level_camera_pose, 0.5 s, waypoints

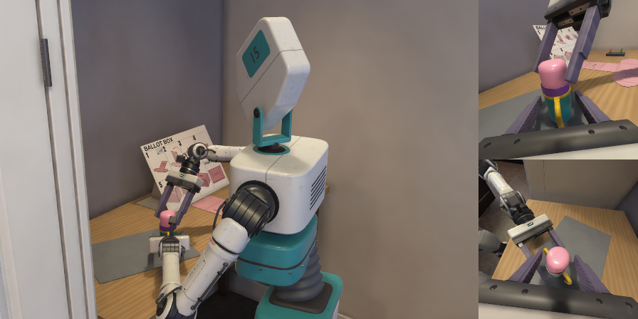R -232 787 1607, -37 76 -53, -81 1 58, 80. L -232 860 1609, -15 31 94, 99 0 16, 84. Base. Camera 913, 1 33 94, 100 -2 0
R442697652463576447419501558080 L442715652485531594599500516084 B500500500

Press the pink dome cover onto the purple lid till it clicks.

R445690656463576447419501558080 L444712645485531594599500516105
